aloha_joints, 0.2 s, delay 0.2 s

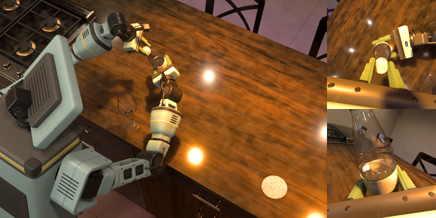R joints 62 13 -26 70 -102 37 -76, 715 -77 1039, 67 72 -14, 69 -55 48, 59. L joints 101 -9 -40 48 -136 92 150, 658 -49 1161, 37 -30 -88, -90 -35 -26, 30. Torso joints 476. Camera -327 -913 2600, 44 36 -82, 56 -83 -6
[1.759, -0.159, -0.690, 0.846, -2.365, 1.612, 2.614, 0.28, 1.078, 0.235, -0.457, 1.223, -1.779, 0.641, -1.328, 0.54, 0.476]

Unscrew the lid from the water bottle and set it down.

[1.751, -0.165, -0.664, 0.859, -2.393, 1.630, 2.833, 0.22, 1.077, 0.236, -0.456, 1.226, -1.779, 0.640, -1.328, 0.48, 0.476]
